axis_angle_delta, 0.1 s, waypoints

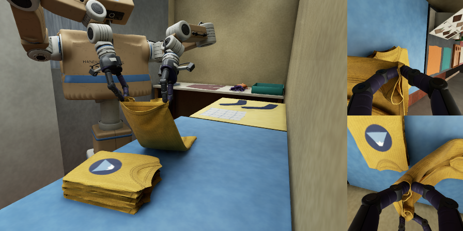R 416 -42 1045, 44 17 -88, -64 74 -17, 0, tips 0 -1 144, 0 16 145. L 535 63 1052, 59 -42 -69, 46 -53 71, 0, tips 0 0 144, 0 -16 144. Base. Camera 1109 -222 1169, -85 47 -26, 48 88 2

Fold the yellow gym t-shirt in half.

right position: 0.0 -0.2 0.0; rotation: -0.47 0.85 -0.22 0.5; gripper: 0.0; thumb: 0.0 1.0 -0.5; index: 0.0 -1.8 -0.7
left position: 0.0 -0.1 0.0; rotation: 0.62 0.72 -0.30 0.2; thumb: 0.0 -2.6 -1.9; index: 0.0 4.0 -2.4
base: -3.2 3.6 -0.1
